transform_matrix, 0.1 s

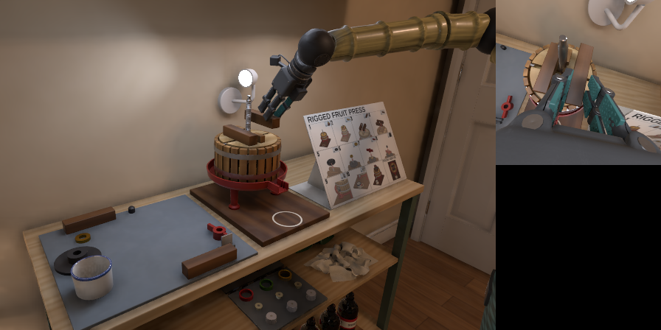R 792 -298 1039, 62 -15 -77, -24 -97 0, 29. Camera 227 542 1274, 56 -74 -37, -79 -62 3
matrix: 0.749 -0.243 0.616 0.792 -0.191 -0.970 -0.151 -0.298 0.634 -0.004 -0.773 1.039; gripper: 0.029

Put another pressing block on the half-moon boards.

matrix: 0.749 -0.243 0.617 0.797 -0.190 -0.970 -0.151 -0.297 0.635 -0.004 -0.773 1.034; gripper: 0.019
